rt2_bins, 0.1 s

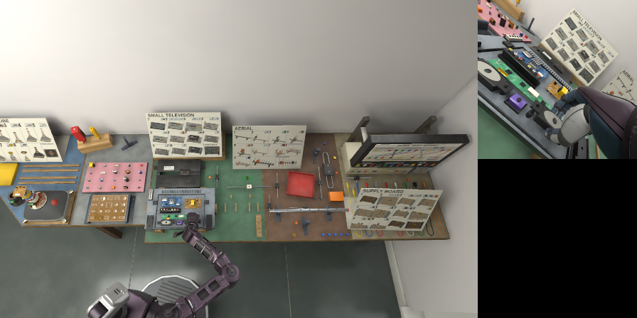R 515 -46 863, 6 4 -100, 94 34 7, 21, tips 13 20 104, 20 54 105, 6 54 105, -8 36 47, -18 35 43. Base. Camera 198 -389 2472, 42 12 -90, 30 -95 1

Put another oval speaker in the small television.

0 128 127 128 127 127 127 234 128 128 128 128 128 128 128 128 128 128 128 128 128 128 128 128 128 128
